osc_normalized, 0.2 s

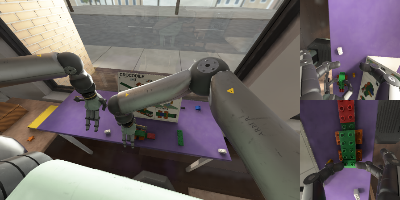R 372 181 32, 13 2 -99, -99 -7 -13, 25, tips 0 -23 129, 23 81 143, 0 20 130, -23 81 144. L 395 361 132, 0 1 -100, 100 6 0, 43, tips 0 31 129, 23 -100 132, 0 -30 131, -23 -99 132. Base. Camera 132 20 609, 66 14 -73, 21 -98 0

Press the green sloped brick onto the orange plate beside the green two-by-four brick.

[0.000, 0.000, 0.000, 0.000, 0.000, 0.000, 0.83, 0.000, 0.000, 0.000, 0.000, 0.000, 0.000, 0.000, 0.006, 0.005, 0.000, 0.010, -0.008, 0.000, 0.000, 0.000, 0.000, 0.000, 0.000, 0.31, 0.000, 0.000, 0.000, 0.000, 0.000, 0.000, 0.000, 0.000, 0.000, 0.000, 0.000, 0.000, 0.000, 0.000, 0.000]
